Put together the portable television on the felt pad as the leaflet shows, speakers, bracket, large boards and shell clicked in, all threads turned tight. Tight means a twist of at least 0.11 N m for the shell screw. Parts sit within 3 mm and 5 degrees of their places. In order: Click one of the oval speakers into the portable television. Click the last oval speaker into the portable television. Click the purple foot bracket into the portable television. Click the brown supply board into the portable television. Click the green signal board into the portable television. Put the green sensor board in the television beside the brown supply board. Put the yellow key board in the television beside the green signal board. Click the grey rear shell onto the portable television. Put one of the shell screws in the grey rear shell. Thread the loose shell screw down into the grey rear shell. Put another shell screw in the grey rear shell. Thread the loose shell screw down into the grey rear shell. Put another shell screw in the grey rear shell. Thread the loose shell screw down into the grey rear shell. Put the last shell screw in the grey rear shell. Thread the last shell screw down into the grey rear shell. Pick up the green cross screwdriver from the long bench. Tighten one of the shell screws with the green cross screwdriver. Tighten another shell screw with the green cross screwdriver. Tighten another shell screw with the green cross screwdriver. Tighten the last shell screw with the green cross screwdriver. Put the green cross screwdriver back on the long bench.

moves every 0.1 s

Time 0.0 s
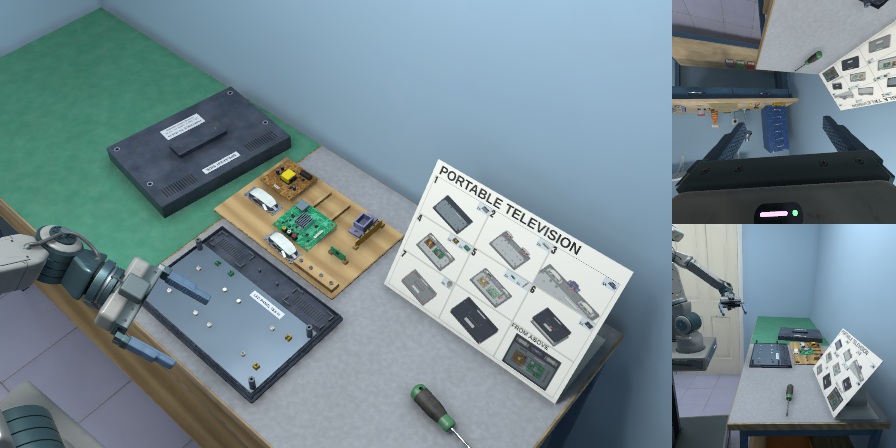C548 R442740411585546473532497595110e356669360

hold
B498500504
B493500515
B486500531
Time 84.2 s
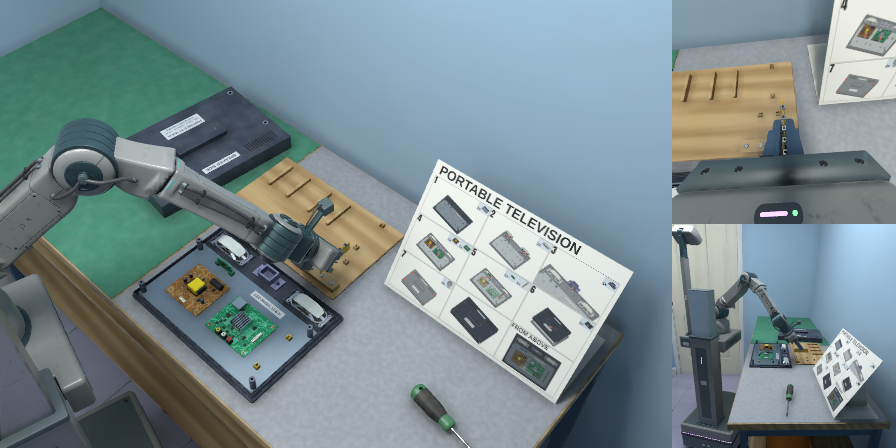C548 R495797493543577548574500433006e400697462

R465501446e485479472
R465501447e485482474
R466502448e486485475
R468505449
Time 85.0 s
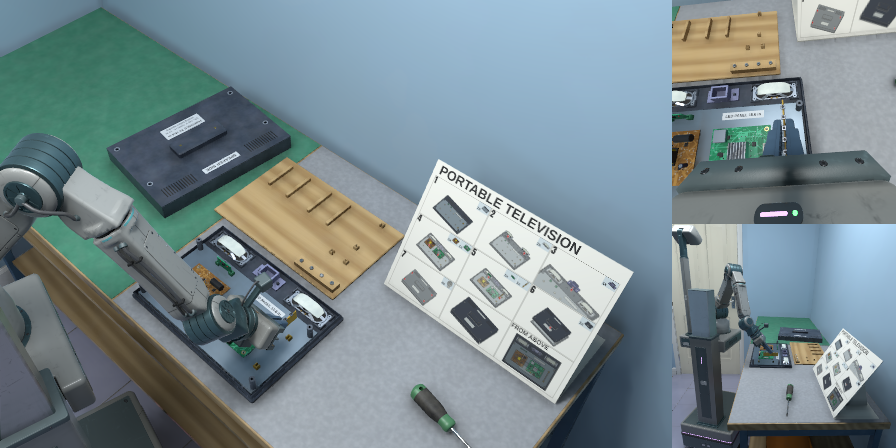C548 R470801454543576548575500433006e391688442

R491506485
hold
R499501499
hold
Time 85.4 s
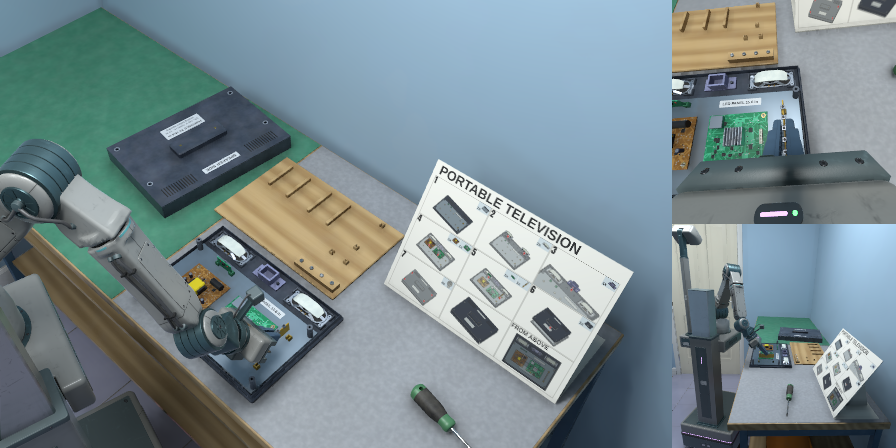C548 R467802450543577548575500433006e392688440

hold
hold
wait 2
R500505499
R499510499
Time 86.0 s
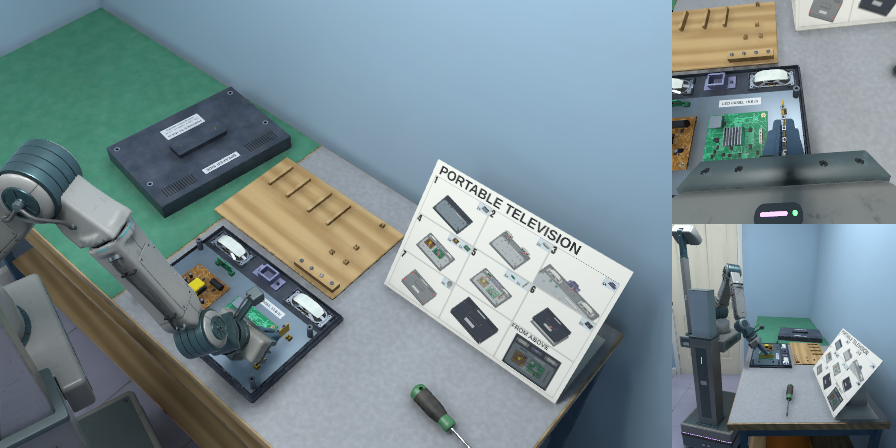C548 R467804450543577548575500433006e392688440

R499512499
R498511499
R499507500
hold
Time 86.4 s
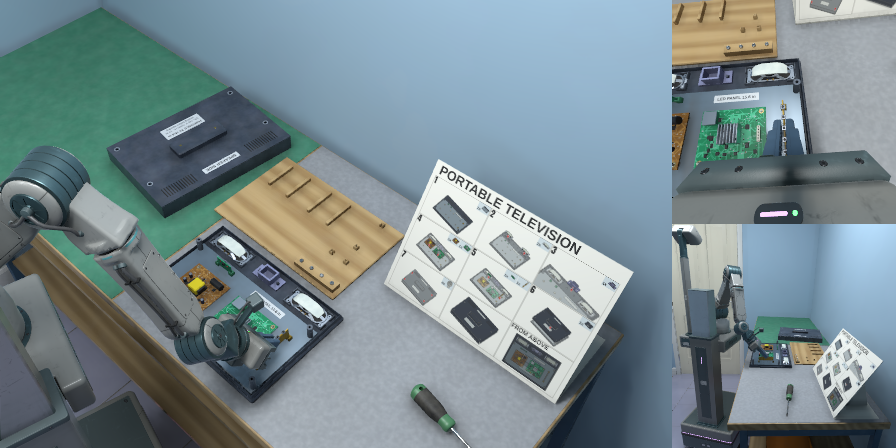C548 R467807449543577548575500433006e394690439

hold
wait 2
R500502500
R500503500
R500505500
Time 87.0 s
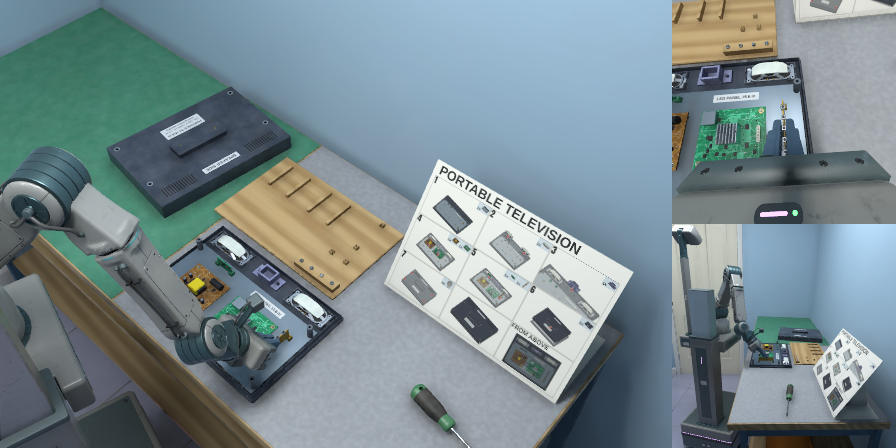C548 R467808450543577548575500433006e395691439

R500504500
R500505500
R500504500
R500505500
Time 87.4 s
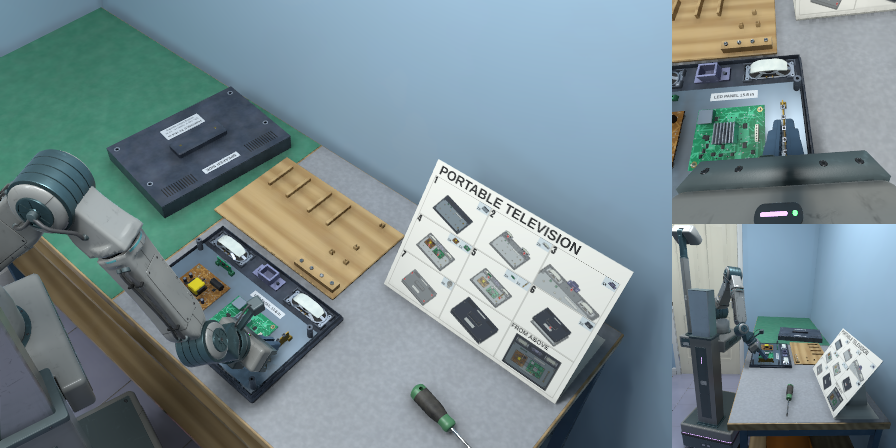C548 R467810449543577548575500433006e396692438

R500504500
R500500500
hold
hold
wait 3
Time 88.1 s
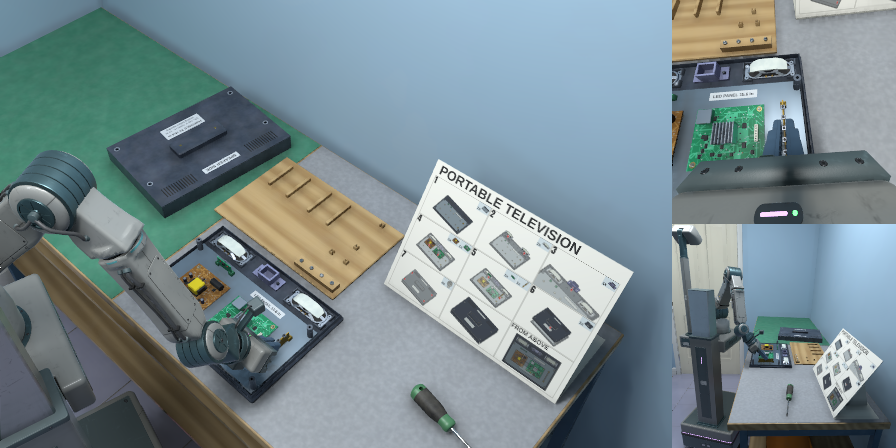C548 R467811449543577548575500433006e396692438

R500500500500500500512
hold
R499500500
hold
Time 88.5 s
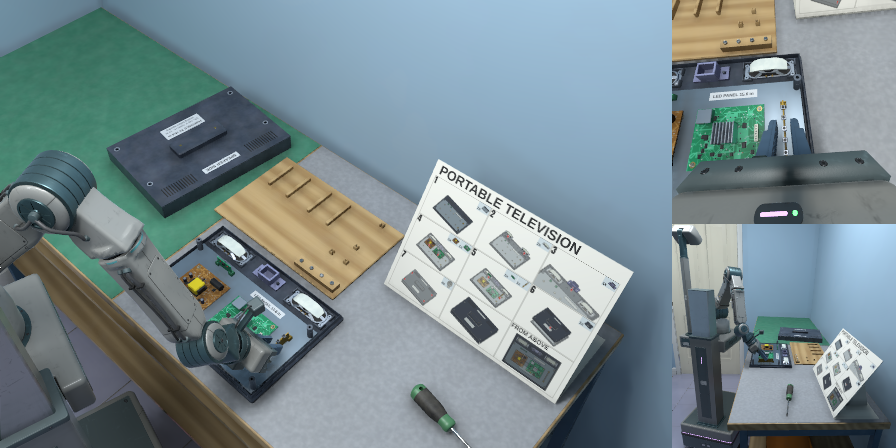C548 R467811449543577548575500433018e396692438

hold
R500498500
R500495500
R500490500
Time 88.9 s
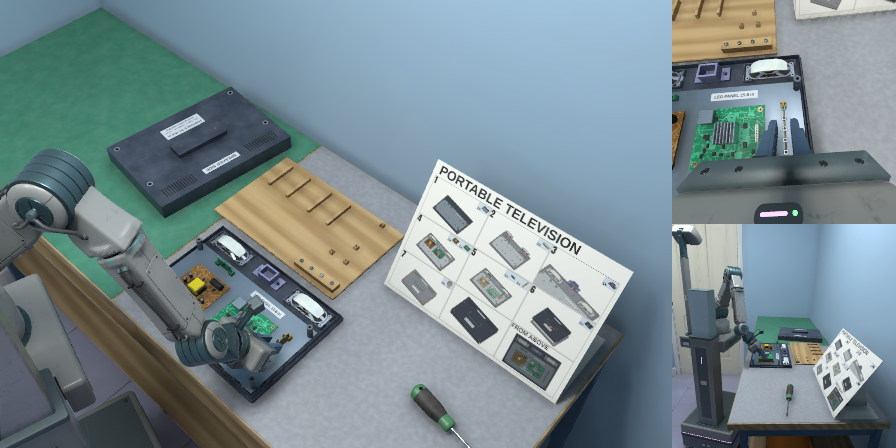C548 R467809449543577548575500433018e396692439

R500485500
R498482505
R495482513499501499540
R491485528498502497540
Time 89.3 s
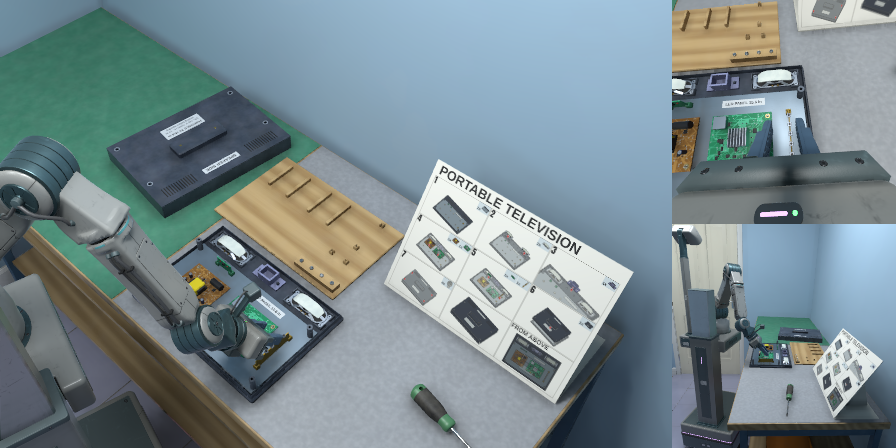C548 R466802453544577547574499433048e391687441

R487488543497503495538
R483490554495504494500
R481491558495505493500
R479492559495504493500
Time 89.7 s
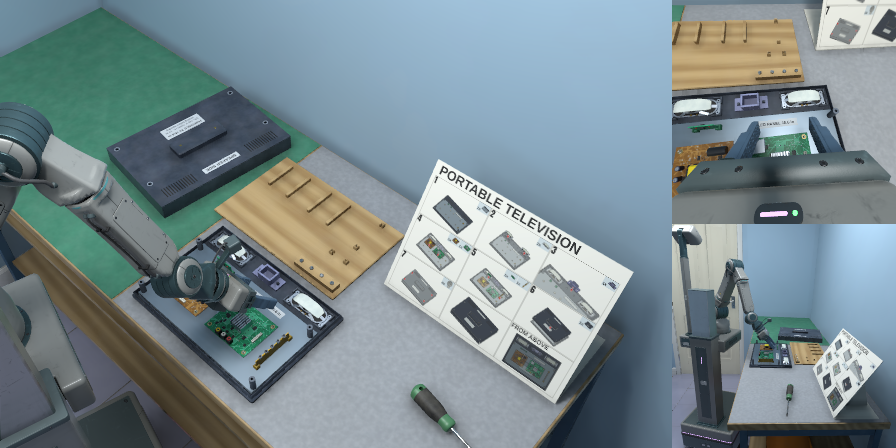C548 R459798475553575539569488429071e382680451

R480493557495504493500
R482493554496504494500
R484493548498504495500
R486494543499503496500
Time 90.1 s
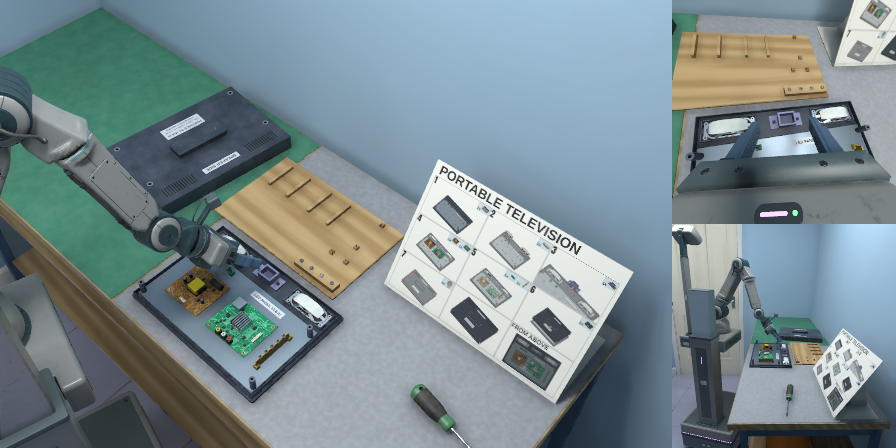C548 R451795496561572533564479426071e372677468

R485495547501501498500e476502541
R481497556504500501500e475505543
R479498563507499503500e475507540
R478499565509497504500e477508536
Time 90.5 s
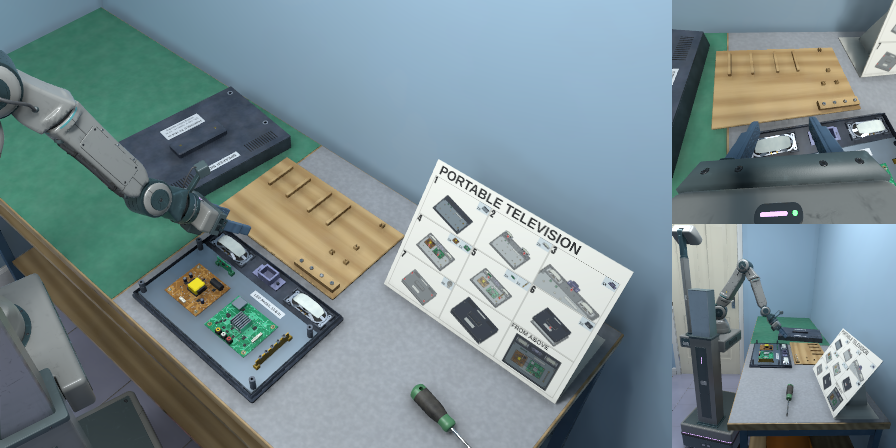C548 R444794519560571538565485425071e362679485

R477500564509497505500e479509532
R476500564508497506500e479509530
R476502562504498509500e486507520
R477503558499499511500e501503504
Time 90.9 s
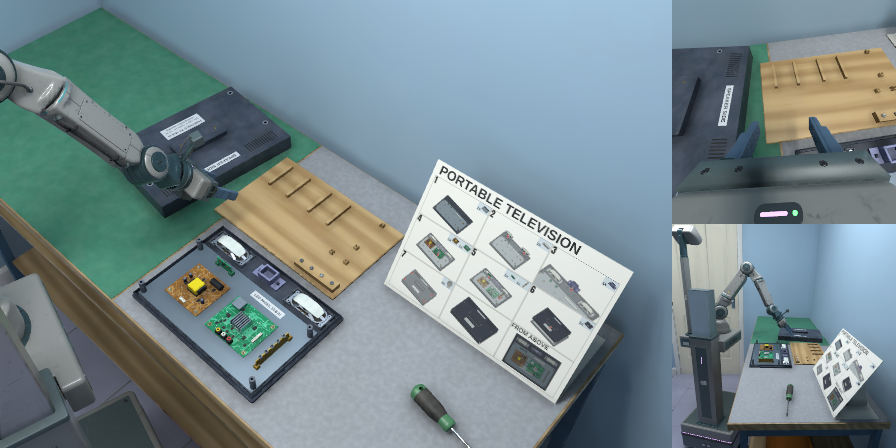C548 R433795545551573545568498427071e354682496

R481504548495500512500
R485503536493500510500
R489502528493500509500
R489502526492500509500
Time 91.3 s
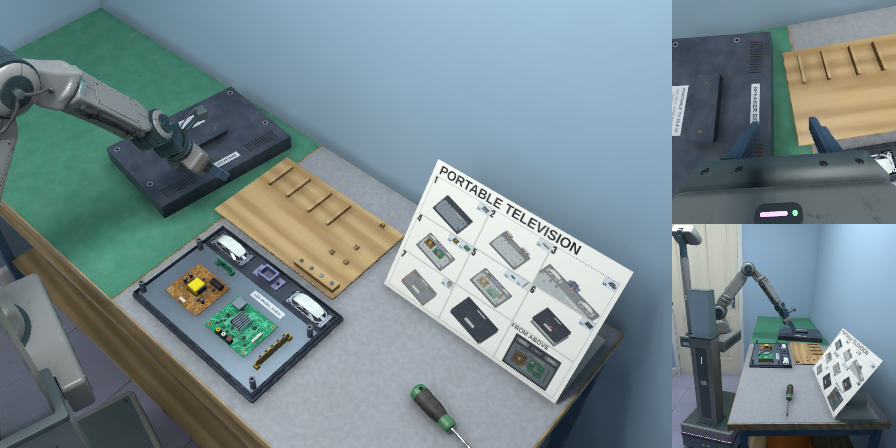C548 R427796559540584538568501426071e364683491

R486503533490500511500e540517492
R479505544487500515500e541529507
R474506551485500518500e543540518
R476505550485501518500e539549527
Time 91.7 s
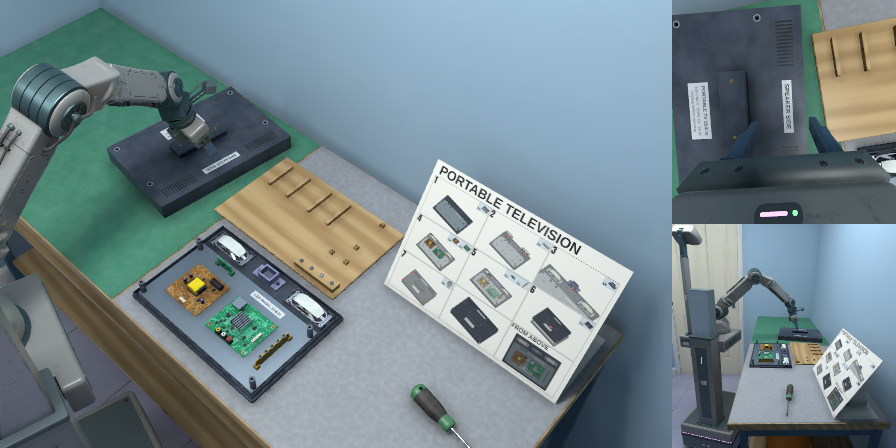C548 R420798577521596520567501426071e381694492

R477504547486501517500e531557535
R477503545486501515500e520562541
R483502535489501512500
R489501523492501508500
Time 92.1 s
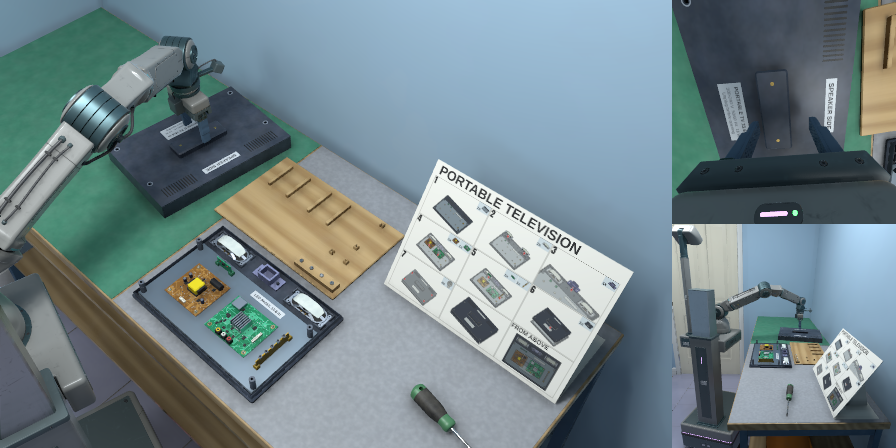C548 R412799592503600504566501425071e390717507

R494500512496500504500e498522516
hold
hold
hold
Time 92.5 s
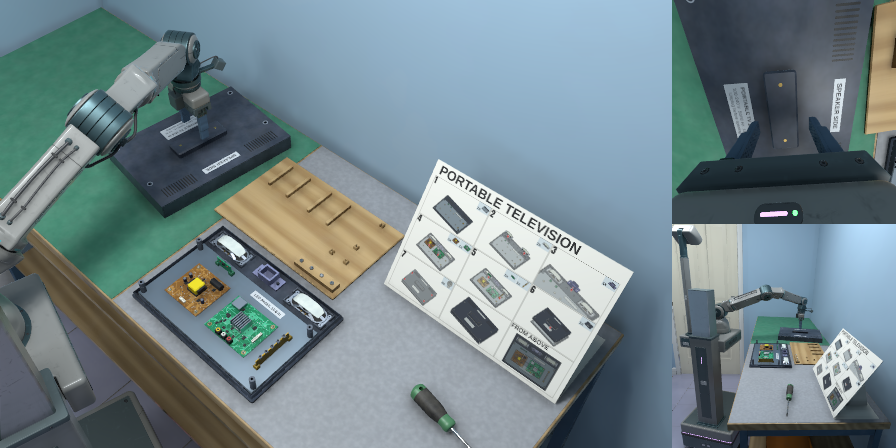C548 R411799595500600500566500425071e390722511

hold
hold
hold
R500503501
R501508502500501500500
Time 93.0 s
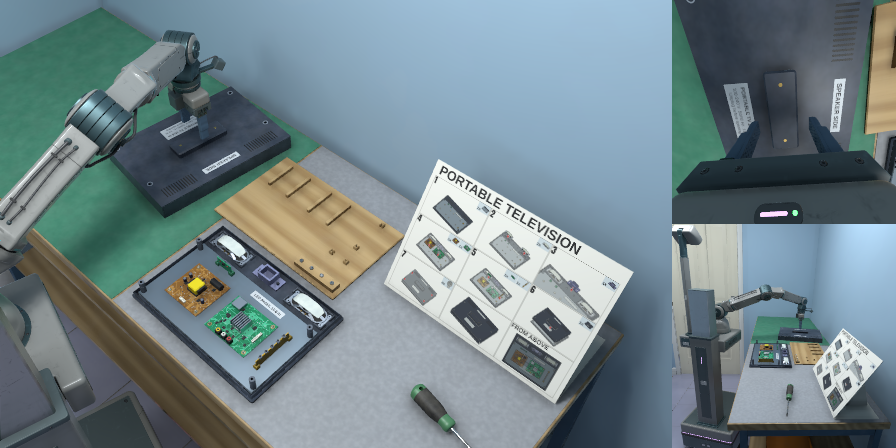C548 R411800595500600500566500425071e390722511

R502514503
R502517502
R501517501
R500516501
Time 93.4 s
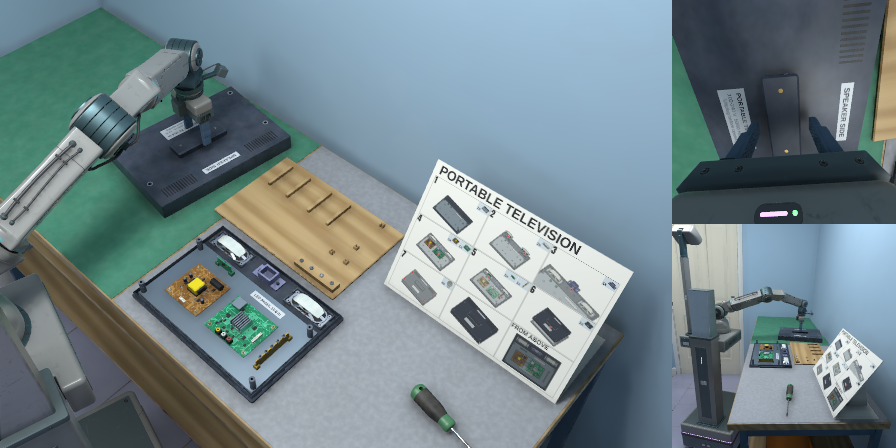C548 R411806596500600500565500424071e390726513

R500512500
R499508500
hold
R500501500
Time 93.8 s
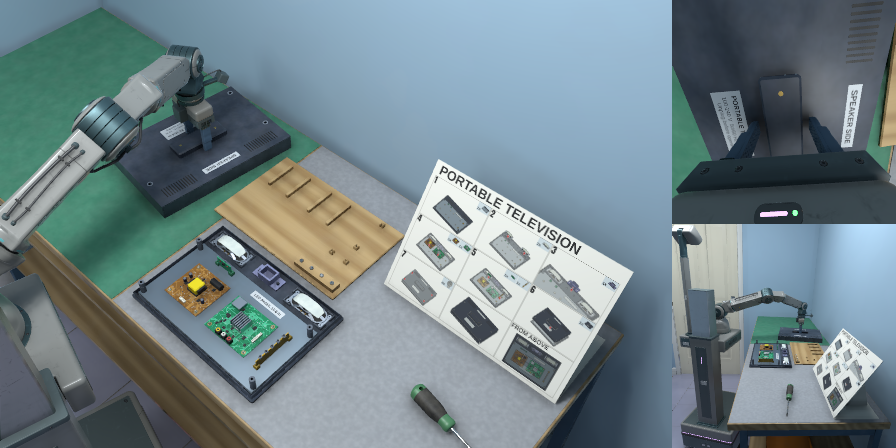C548 R411810596500600500565500424071e391728513

hold
hold
R500500500500500500460
R500500500500500500460
R500500500500500500460
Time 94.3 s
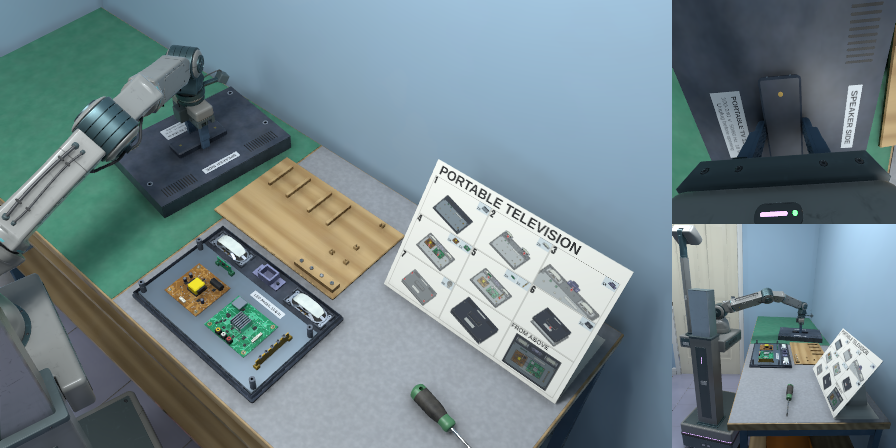C548 R411810596500600500565500424050e391728513

R500500500500500500490
R500499500500500500490
R500497500500500500490
R500493500
R499486500
R499479500
